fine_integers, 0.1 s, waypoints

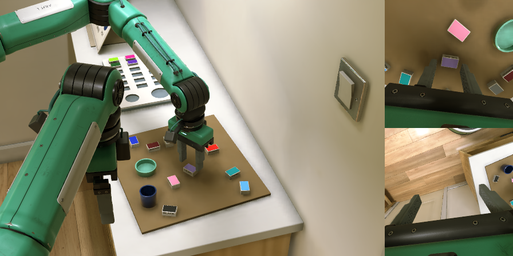R 438 -246 327, 0 0 -100, 0 100 0, 110. L 624 120 49, 0 0 -100, -68 73 0, 45. Camera 505 -909 974, 9 78 -62, 99 -13 -1
43797,-24587,32749,-4,-31392,4,11000,62387,11985,4894,-11467,29227,-36,4502

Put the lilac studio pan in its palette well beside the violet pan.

43801,-24597,32746,-3,-31402,14,11000,62311,12179,4810,-11647,29133,-116,4502
